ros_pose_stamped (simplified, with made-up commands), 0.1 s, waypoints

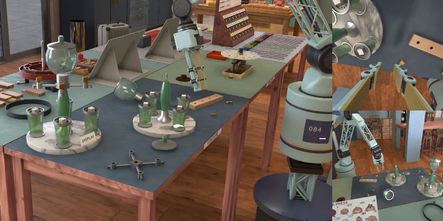R 325 -583 145, 27 30 -91, -90 42 -13, 38. Camera 2210 -547 738, -93 -9 -36, -11 99 5
pose: {position: {x: 0.3251, y: -0.5831, z: 0.1450}, orientation: {x: -0.537, y: 0.818, z: 0.053, w: 0.201}}
gripper: {position: 0.0380}

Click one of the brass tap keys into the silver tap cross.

pose: {position: {x: 0.3026, y: -0.5656, z: 0.1350}, orientation: {x: -0.459, y: 0.837, z: 0.074, w: 0.289}}
gripper: {position: 0.0421}
